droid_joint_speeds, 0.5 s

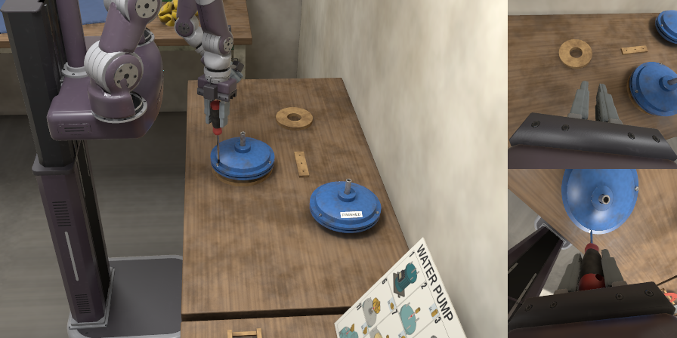R joints -35 26 17 125 166 -18 -10, 295 -42 199, -3 -11 -99, 86 -52 3, 33. L joints 36 14 64 111 -49 -51 170, 368 250 166, 67 -24 -70, -35 -94 0, 17. Torso joints 820. Base. Camera 261 -1403 1080, 8 79 -61, 100 -9 2

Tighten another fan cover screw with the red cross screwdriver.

[0.00, 0.01, -0.01, 0.02, -0.02, 0.03, 0.03, 0.99, 0.00, 0.01, 0.00, -0.01, 0.00, 0.00, 0.00, 0.82, 0.001, 0.000, 0.000, 0.000]
